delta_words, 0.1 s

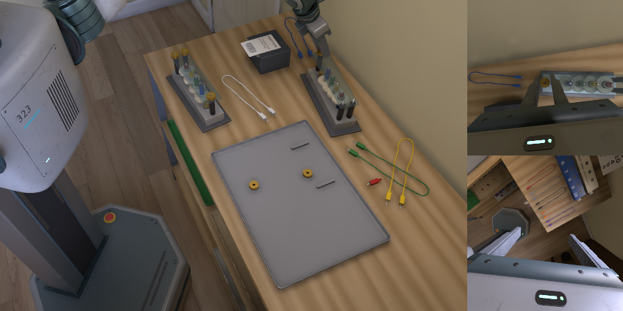R -311 561 40, 0 100 0, -26 0 -97, 128. L 262 887 1063, 39 90 17, 40 1 -92, 28. Base. Camera 1789, -2 80 59, 100 2 0

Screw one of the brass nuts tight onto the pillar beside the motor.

R near 1 tipaway 0 L left 6 up 2 near 3 tipnear 1 ccw 9 close 1 B500500500
